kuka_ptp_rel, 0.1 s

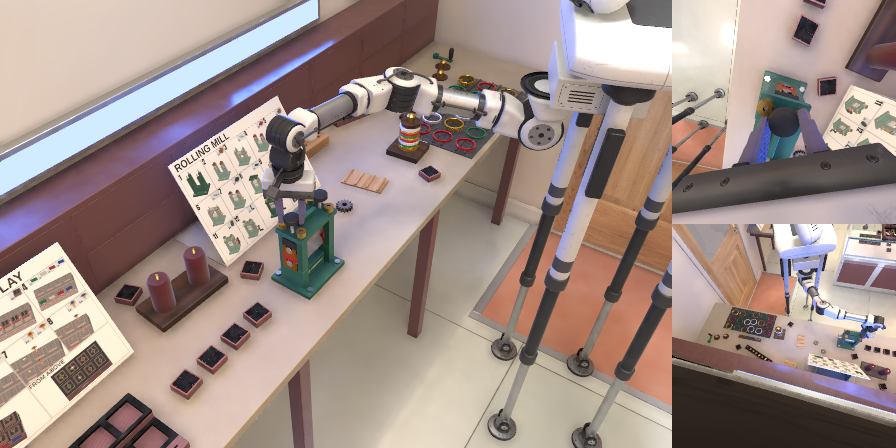R joints -4 103 -91 60 -78 95 -34, 774 367 226, 0 1 -100, 99 15 0, 37. Torso joints 631. Base. Camera 440 1343 1110, 17 -73 -66, -97 -23 0

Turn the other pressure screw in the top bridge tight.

PTP_REL {A1 0.10, A2 0.36, A3 -0.54, A4 0.22, A5 0.59, A6 -0.37, A7 12.44}
GRIP(33.2)
